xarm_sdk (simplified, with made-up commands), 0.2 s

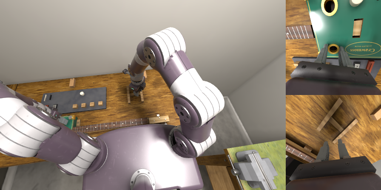R 395 -30 108, 0 0 -100, 80 -60 0, 31. L 278 434 67, -4 -12 -99, 26 96 -13, 37. Base. Camera 6 -7 785, 47 -7 -88, -14 -99 0
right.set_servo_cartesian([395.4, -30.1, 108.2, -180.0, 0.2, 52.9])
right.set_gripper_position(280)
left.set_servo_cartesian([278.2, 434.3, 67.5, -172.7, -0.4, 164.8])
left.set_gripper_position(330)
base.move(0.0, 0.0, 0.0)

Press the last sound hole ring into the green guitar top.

right.set_servo_cartesian([395.6, -30.0, 108.2, -180.0, 0.3, 52.9])
left.set_servo_cartesian([277.9, 434.0, 66.9, -174.7, -0.2, 164.8])
left.set_gripper_position(0)
base.move(0.1, 0.2, 0.0)
